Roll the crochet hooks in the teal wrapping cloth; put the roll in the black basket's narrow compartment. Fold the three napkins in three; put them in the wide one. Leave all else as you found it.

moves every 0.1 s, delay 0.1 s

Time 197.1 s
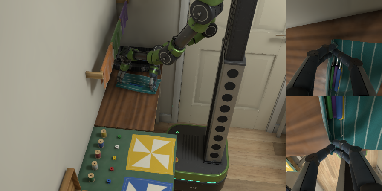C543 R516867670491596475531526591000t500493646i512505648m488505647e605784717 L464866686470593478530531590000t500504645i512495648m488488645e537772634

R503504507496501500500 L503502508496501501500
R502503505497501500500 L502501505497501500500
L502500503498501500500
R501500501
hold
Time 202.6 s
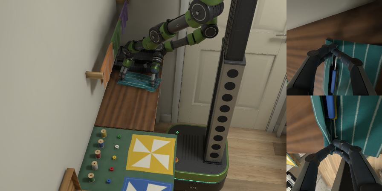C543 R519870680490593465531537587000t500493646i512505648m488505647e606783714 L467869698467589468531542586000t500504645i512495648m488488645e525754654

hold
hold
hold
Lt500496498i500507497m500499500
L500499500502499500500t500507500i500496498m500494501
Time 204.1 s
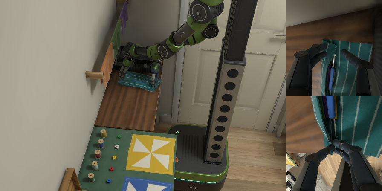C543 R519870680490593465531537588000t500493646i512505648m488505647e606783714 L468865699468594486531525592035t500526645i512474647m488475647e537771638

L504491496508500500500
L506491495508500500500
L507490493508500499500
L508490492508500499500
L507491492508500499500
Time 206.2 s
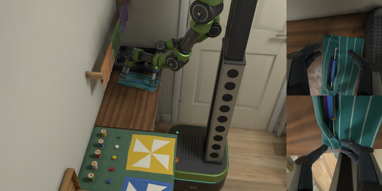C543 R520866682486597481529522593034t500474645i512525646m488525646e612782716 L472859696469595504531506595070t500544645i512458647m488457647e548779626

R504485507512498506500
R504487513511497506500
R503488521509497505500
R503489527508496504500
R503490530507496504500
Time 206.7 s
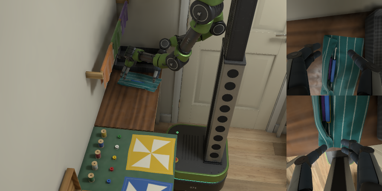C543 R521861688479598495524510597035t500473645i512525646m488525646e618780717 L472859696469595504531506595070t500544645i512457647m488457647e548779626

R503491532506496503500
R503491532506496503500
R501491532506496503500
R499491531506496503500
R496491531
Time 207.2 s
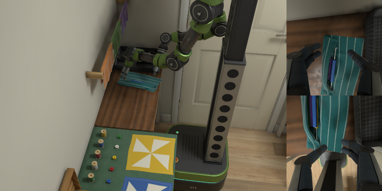C543 R521857701475597501518504598035t500473645i512525646m488525646e621779712 L472859696469595504531506595070t500544645i512457647m488457647e548779626

R491491531503498502500 L502500497500500499500
R488491530 L504500493501500498500
R486492529 L506500486501500496500
R485492529501499500500 L508501481502500495500
R485492529501499500500 L510501476502500494500
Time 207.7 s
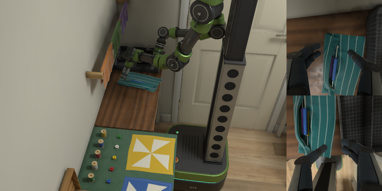C543 R517854714473596503516502599035t500473645i512525646m488525646e615781707 L473859692473596505531504595070t500544645i512457647m488457647e549779623

R485491529501498501500 L511501473502501493500
R487492527 L513502471502501492500
R488493524 L513502470502501492500
R491494518501499500500 L513502470502500492500
R494495513 L513502470502500491500
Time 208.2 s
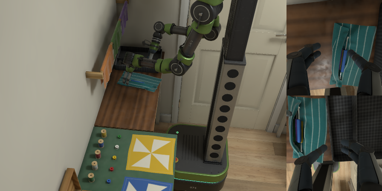C543 R511851725472596503514501599035t500473645i512525646m488525646e607783706 L478860681483598508532498595070t500544645i512457647m488457647e553782617

R497497507 L514504473502500491500
L515508476502501490500
R500499501 L515511481502501490500
L515513486502501490500
L513511490502501492500
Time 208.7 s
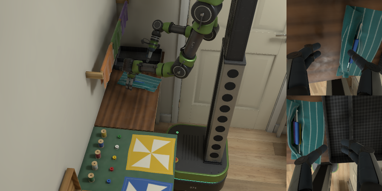C543 R510850727473596503513501599035t500473645i512525646m488525646e605783707 L484864672497599511532491594070t500544645i512457647m488457647e554782614

L510508494501500494500
hold
L503502498
hold
hold
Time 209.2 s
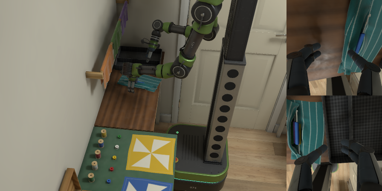C543 R510850727473596503513501599035t500473645i512525646m488525646e605783707 L486866670502599512532488594070t500544645i512457647m488457647e553782614

hold
L501500500
L501501500
L501502501
L501504501501501500500
L501505501
L501505502
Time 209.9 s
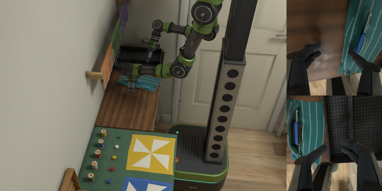C543 R510850727473596503513501599035t500473645i512525646m488525646e605783707 L486867671502599512532488594070t500544645i512457647m488457647e553782614

L502504503500500501500
L503502505
L504501506
L504500506
L504500507
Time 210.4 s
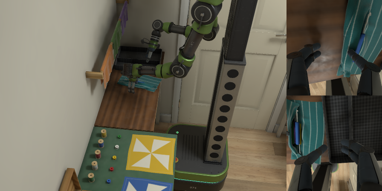C543 R510850727473596503513501599035t500473645i512525646m488525646e605783707 L487868673501599512532488594070t500544645i512457647m488457647e553782615

L503500507
L503501507
L503501506
L503501506
L503500505
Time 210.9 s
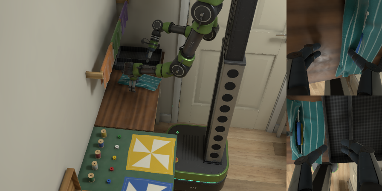C543 R510851727473596503513501599035t500473645i512525646m488525646e605783707 L488868676501599512532488594070t500544645i512457647m488457647e552782616

hold
hold
hold
L501499500
hold
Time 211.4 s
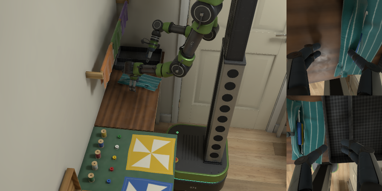C543 R510850727473596503513501599035t500473645i512525646m488525646e605783707 L488869677501599512532488594070t500544645i512457647m488457647e553782616

hold
hold
hold
hold
hold
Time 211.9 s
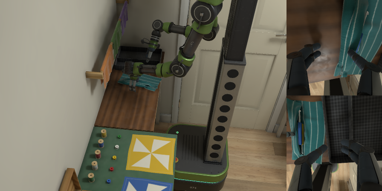C543 R510850727473596503513501599035t500473645i512525646m488525646e605783707 L488868677501599512533488594070t500544645i512457647m488457647e553782616

hold
hold
L501498500499500500500t500497500i500502500m500502500
R501500500 L501497500498500500500t500489500i500511500m500511500
R500500501499500500500 L501494501496500500500t500488500i500512500m500512500
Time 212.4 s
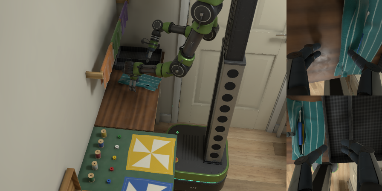C543 R510850727473596503513501599035t500473645i512525646m488525646e605783707 L489868677501599511532489594064t500541646i512460647m488460647e553782616

R500501502498500501500 L501492502495500501500t500488500i500512500m500512500
R500501502 L501491503493500501500t500498500i500501500m500501500
R500501503497500501500 L502490505492500501500t500493499i500505499m500505499
R500500503 L502491507491500501500t500498500i500502500m500502500
R499500503497500500500 L503492509491500502500t500494499i500506499m500506499
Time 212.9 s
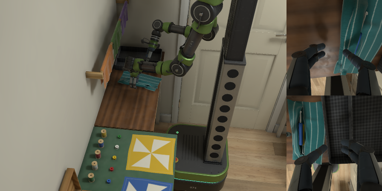C543 R510851728472596500513504599035t500473645i512525646m488525646e604783707 L489865678500600502533498595041t500529645i512471646m488471647e553781618

R499501503497500500500 L504494512492500502500t500498500i500503500m500503500
R500501503497501500500 L505496514492500503500t500496499m500503499
R500501503497501500500 L505497516492500503500t500491498i500506499m500507499
R500501503497500501500 L507498517491500503500t500498500i500501500m500502500
R500501503 L507498517491500503500t500495499i500506499m500505499
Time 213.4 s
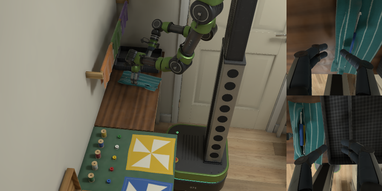C543 R509852729472596496514508599035t500473645i512525646m488525646e602784707 L490864684497599490532511594028t500521644i512477646m488477646e552780622

R500501503497500501500 L506497517492500503500t500505502i500498501m500498501
R500500503 L506497517492500503500
R500500503497500500500 L506498516492500503500m500497501
R500501503497500500500 L506498516492500503500
R499501503497500500500 L506499515493500503500t500501500
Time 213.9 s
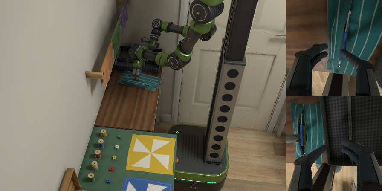C543 R509852731471595492514512598035t500473645i512525646m488525646e600784708 L493863690493597478532524592034t500526646i512475647m488475647e550778629

R500501502497500500500 L505503512494500502500
R500500502 L504507509496500502500
R500501502498500501500 L503510504497500501500
R500501502498500501500 L502511502
R500500501 L501510500
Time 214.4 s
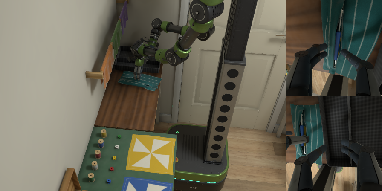C543 R509853732470595489513516598035t500473645i512525646m488525646e598784709 L494866694490595471531530590034t500526646i512475647m488475647e548776634

R500499500499500500500 L501508499
R500499500
L501502499
hold
hold
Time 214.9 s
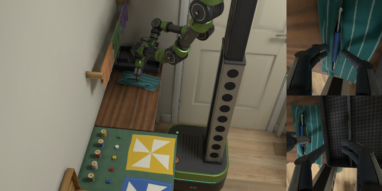C543 R508853732470595488513517598035t500473645i512525646m488525646e597784709 L494868694490595471531530590034t500526646i512475647m488475647e547776635

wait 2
L501500499
L501501499
L500502499
L500502499
L500502499
hold
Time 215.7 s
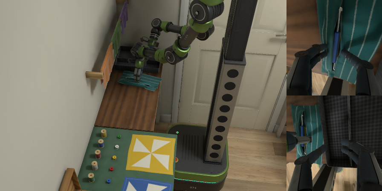C543 R508853732470595488513517598035t500473645i512525646m488525646e597784709 L494869694491595471531530590034t500526646i512475647m488475647e547775635

L501501499
L501502499
L501502499
L501502499
L501502499
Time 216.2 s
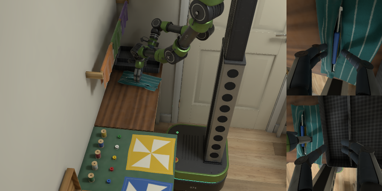C543 R508853732470595488513517598035t500473645i512525646m488525646e597784709 L494870694490595471531530590035t500526646i512475647m488475647e546775636

hold
L501501499
L500501499
hold
hold
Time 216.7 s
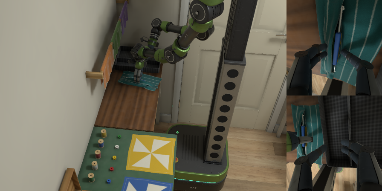C543 R508853732470595488513517598035t500473645i512525646m488525646e597784709 L494871694490595471531530590035t500526646i512475647m488475647e546775636

hold
hold
hold
hold
hold
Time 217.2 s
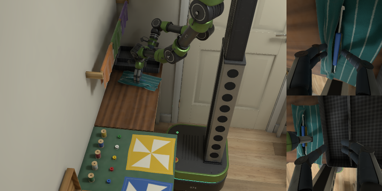C543 R508853732470595488513517598035t500473645i512525646m488525646e597784709 L494871694490595471531530590035t500526646i512475647m488475647e546775636

L501499500t500497499i500502499m500502499
L502499500498500501500t500494498i500504499m500504499
L502498501496500502500i500505499m500504499
L502497502495500502500t500496499
L501497502495500502500t500497500m500503500
